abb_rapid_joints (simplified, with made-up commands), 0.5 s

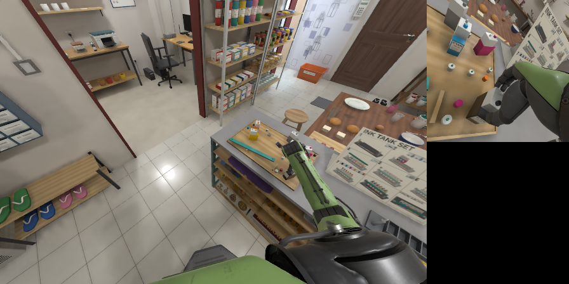R joints 10 39 81 -92 73, 421 -535 86, -16 -2 -99, 12 -99 0, 58, tips 15 10 124, 23 83 125, 6 83 125, -10 41 66. Torso joints 866. Base. Camera 127 -17 759, 65 -14 -75, -21 -98 0
MoveAbsJ [9.7,38.6,80.7,-91.5,73.0], v10, fine, tool0;
g_MoveTo 58.1;
Set_thumb [15.1,10.2,124.3];
Set_index [23.4,83.2,125.2];
Set_middle [6.1,83.4,125.1];
Set_ring [-10.0,40.6,66.2];
Set_torso [866.2];
Set_base [0.0,0.0,0.0];

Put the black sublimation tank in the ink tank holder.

MoveAbsJ [9.7,38.6,80.6,-91.3,73.1], v10, fine, tool0;
g_MoveTo 33.4;
Set_thumb [15.2,23.5,124.3];
Set_index [23.4,70.4,125.3];
Set_middle [6.0,70.5,125.1];
Set_ring [-10.0,40.8,66.3];
